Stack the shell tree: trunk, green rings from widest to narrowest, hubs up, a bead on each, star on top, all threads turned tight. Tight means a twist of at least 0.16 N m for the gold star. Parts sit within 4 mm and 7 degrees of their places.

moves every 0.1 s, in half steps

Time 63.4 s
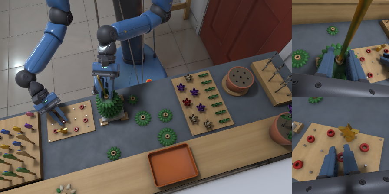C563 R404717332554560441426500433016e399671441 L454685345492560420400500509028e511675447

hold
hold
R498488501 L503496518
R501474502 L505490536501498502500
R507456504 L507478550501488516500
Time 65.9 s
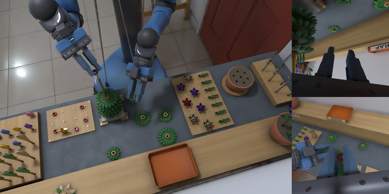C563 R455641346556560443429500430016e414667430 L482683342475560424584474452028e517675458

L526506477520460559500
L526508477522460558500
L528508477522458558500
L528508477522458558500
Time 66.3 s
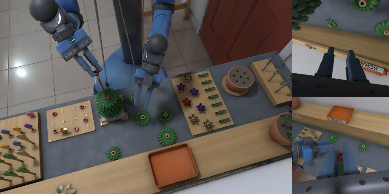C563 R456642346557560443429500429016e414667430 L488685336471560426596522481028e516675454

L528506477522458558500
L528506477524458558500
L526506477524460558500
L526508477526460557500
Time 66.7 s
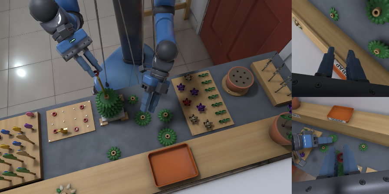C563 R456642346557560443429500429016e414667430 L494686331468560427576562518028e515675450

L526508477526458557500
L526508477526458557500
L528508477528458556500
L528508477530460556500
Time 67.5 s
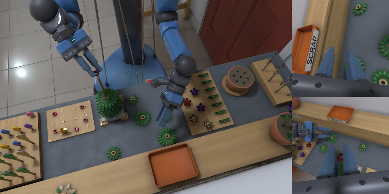C563 R456642346557560443429500429016e414667430 L507692320461560431474565571028e518674438

L525522480532458555500
L523530480533458555500
L521536481532460551500
L519546486529464546500
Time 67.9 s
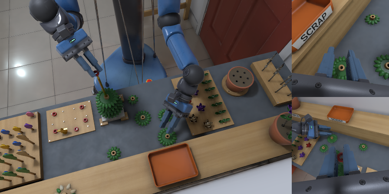C563 R456642346557560443429500429016e414667430 L512698315457561433432527568028e520673432

L514550490525468540500
L508544493517478528500
L505532496511486515500
L501518502
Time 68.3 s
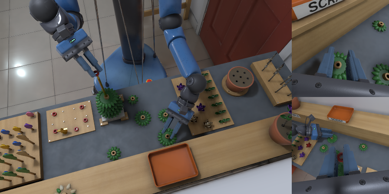C563 R456642346557560443429500429016e414667430 L514708313455560434417500556028e521672430

hold
hold
L500498500
R501500502 L500502500
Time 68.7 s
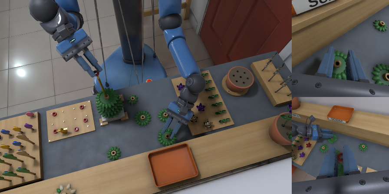C563 R456642346557560443429500429016e414667430 L514709314456560434417500556028e521672430

R502506501 L500514500
R502512499 L500526500
R500516500 L500530500
R500518500 L500530500
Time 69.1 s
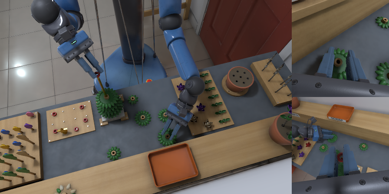C563 R456644346557560443429500429016e414668432 L514714314456560434417500556028e521672430

R500524500 L500524500
R501530502 L501516502500500500472
R499542502
R498554501
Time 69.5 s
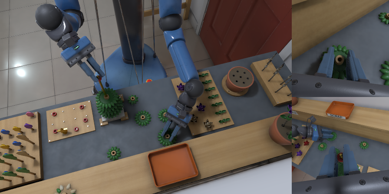C563 R456651346557560443429500429016e413670437 L514717314456560434417500556025e521672430

R500570500 L498500501
R500584500
R501590502 L500500500
R501586502
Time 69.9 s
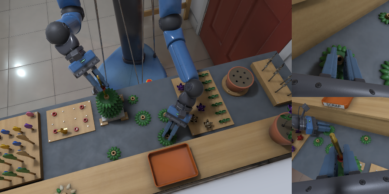C563 R456669346557560443429500429016e411673448 L514717314456560434417500556018e521672430

R500570500
R500552500
R499532502502500501500
R499516502502500501512
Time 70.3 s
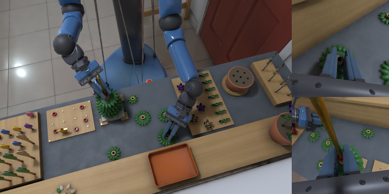C563 R456681346557560443429500429016e411674453 L514717314456560434417500556018e521672430

R500508500
R500502500500500500500
hold
hold
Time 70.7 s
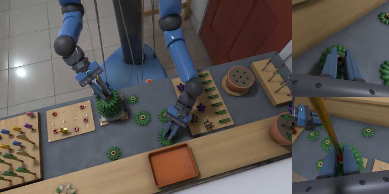C563 R456683346557560444429500429016e411674453 L514717314456560434417500556018e521672430

hold
hold
hold
hold
hold
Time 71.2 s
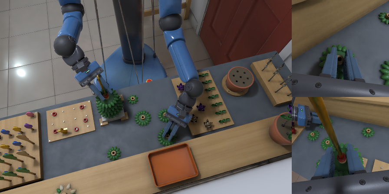C563 R456682346557560444429500429028e411674453 L514717314456560434417500556018e521672430

R489496512 L500488500
R476492524 L498474501
R459492531500502500500 L495452504500502500500
R445494532500504500500 L488434510500504500500
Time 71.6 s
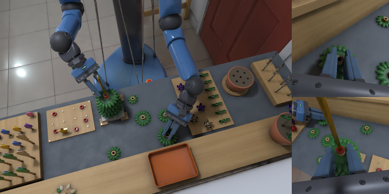C563 R451681350556560443429500430028e409675458 L513712314455561434417500556018e521672430

R433508506500510500500 L478420517500508500500
R426526477500516500500 L470412524499510502500
R434544455500520500500 L465410528501510502500
R447554443500522500500 L459412529500510500500
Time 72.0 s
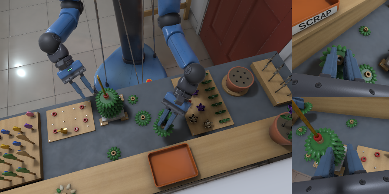C563 R436686347550560437422500438028e408675460 L507693319451560437421500561018e519673433

R460562443500520500500 L457414530500512500500
R469566447500516500500 L456414532500512500500
R479566458501512502500 L454414533500512500500
R484560469499508502500 L452416534501512502500
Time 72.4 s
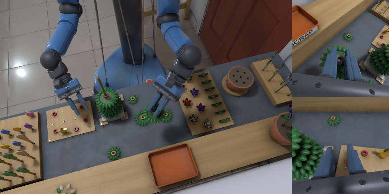C563 R428701336542560432415501448028e408674455 L498674326447561441426501567018e518673432

R492546481 L448416535501512502500
R496532493500502500500 L446420535500512500500
R499516498 L442422537500514500500
L436426536499514502500
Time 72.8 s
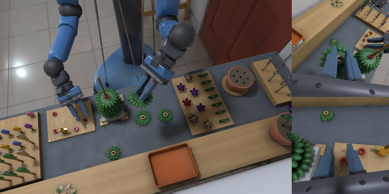C563 R427708333541560431414500449028e408674453 L487658333442561445431500573018e517672427

L432432538501514502500
L428438539500514500500
L422448539500514500500
L417458536501512502500
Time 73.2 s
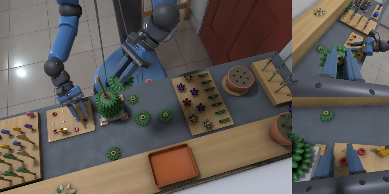C563 R427708333540560431414500449028e408674453 L470642343436560452440500580018e512669421

L418472527501510502500
L426486517500510500500
L447500504500508500500
L469508495
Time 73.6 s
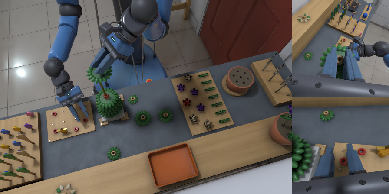C563 R427708333540560431414500449028e408674453 L455639347433561457446500584018e506668418

L486506496
hold
hold
R500514500 L502504499
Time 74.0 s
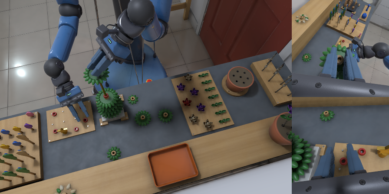C563 R427708333540560431414500449028e408674453 L452640346433560457446500584018e505668418

R500528500 L502512499
R500532500 L500516500
R501530502 L500518500
R501524502 L500522500
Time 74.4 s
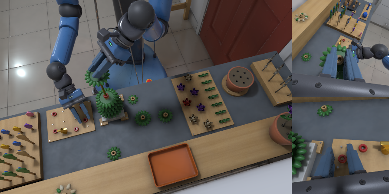C563 R427715333541560431414500449028e408674453 L452643346433560457446500584018e506669421

R500516500500502500472 L501528502
L501538502
L500550500
L500566500
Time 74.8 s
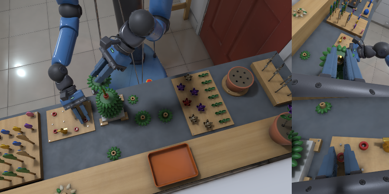C563 R427717333540560431413500450019e408674453 L452652346433560457446500584018e508671427

L500580500
L500584500
L502580501
L502566501
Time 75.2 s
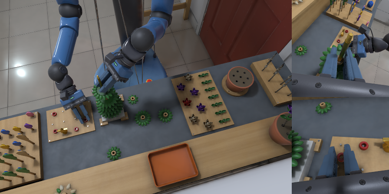C563 R427717333540560431413500450019e408674453 L452670346433560457446500584018e511674438

L500548500
L500530500
L500516500500500500510
L500506500
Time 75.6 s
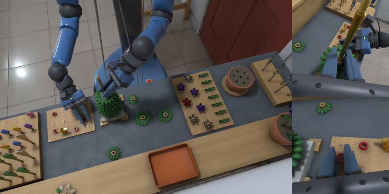C563 R427717333540560431413500450019e408674453 L452678346433560457446500584018e512674442

hold
hold
hold
hold
R500490500 L514496510
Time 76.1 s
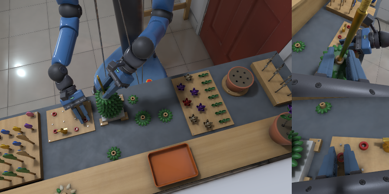C563 R427717333540560431413500450019e408674453 L452678346433560457446500584028e512674442

R501474502500498500500 L531492520
R504454505 L549490525
R507438508500496500500 L565492522
R514422512500492500500 L573512499500502500500
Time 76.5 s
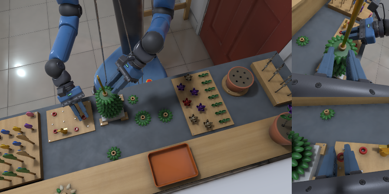C563 R428710334541560431414500449019e408674454 L461676350433560457446500584028e514675447

R520412517500490500500 L570538470
R523410520500488500500 L562558456500502500500
R525410521500488500500 L555570456
R526408523500488500500 L553576463
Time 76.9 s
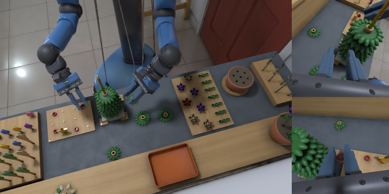C563 R432690338546560435418500443019e408674453 L475686344432560458448500585028e515675444

R527408525500488500500 L551576468
R529408525499490498500 L540572475
R528408523499490498500 L530564482499498498500
R529410520500490500500 L517548488
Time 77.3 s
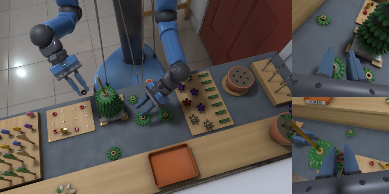C563 R439667344551560439423500436019e408673448 L486704337432560458448500585028e517674441

R531412520502490499500 L508534493
R537412520502492499500 L502518499
R543414516500494500500 L500504500500498500500
R549430508500494500500
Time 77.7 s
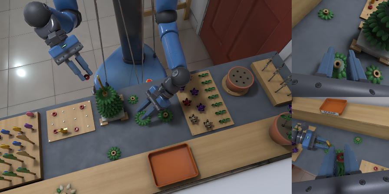C563 R447648348555560442427500431019e411670437 L487709336432560457447500585028e517674440

R549448497
R539474490500498500500
R525498486499498498500
R512504492499498498500
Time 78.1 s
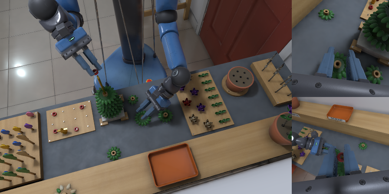C563 R456642346556560443429500430019e414667430 L487709336432560457447500584028e517674440

hold
hold
hold
hold
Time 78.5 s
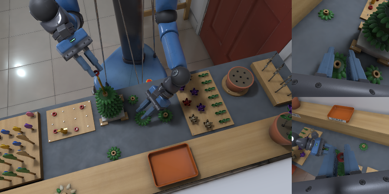C563 R456642346557560444429500429019e414667430 L487708336432560457447500585028e517674440

R499504498 L501514502
R499510498 L501530502
R500514500 L501534502
R500516500 L502530499
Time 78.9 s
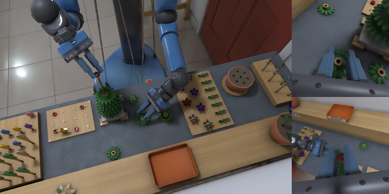C563 R456644346557560444429500429019e414668431 L487715336432560457447500585028e517674441

R500520500 L500524500
R498524501 L500516500500500500472
R498534501
R500546500
